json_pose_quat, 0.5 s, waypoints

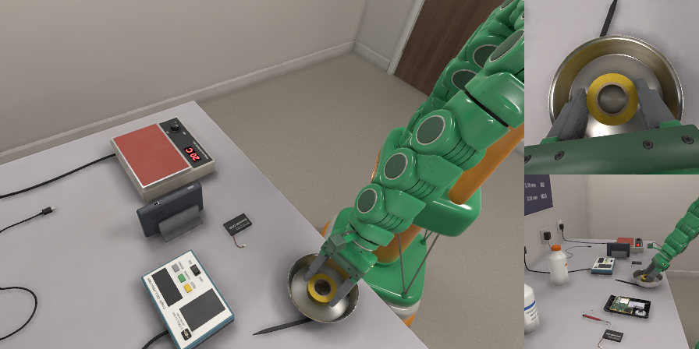R 224 572 36, 24 52 -82, 91 -41 0, 61. Camera 279 916 707, 20 -64 -74, -92 -39 8
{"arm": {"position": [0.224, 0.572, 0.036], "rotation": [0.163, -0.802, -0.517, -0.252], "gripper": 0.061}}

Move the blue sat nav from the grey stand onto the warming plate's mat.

{"arm": {"position": [0.223, 0.571, 0.040], "gripper": 0.076}}
